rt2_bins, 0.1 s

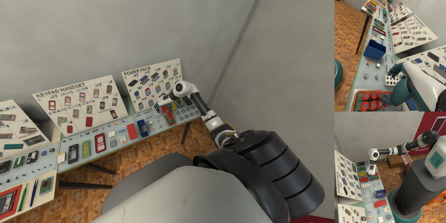R 448 -228 900, 1 0 -100, 52 86 1, 57, tips 15 11 125, 24 82 126, 6 84 126, -10 41 66, -22 39 59. Base. Head -29 54. Camera 58 -39 1506, 50 -28 -82, -48 -88 0

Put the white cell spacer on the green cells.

0 137 131 125 128 128 141 82 128 126 128 128 119 128 128 119 128 128 127 128 128 128 128 128 128 128 128 128
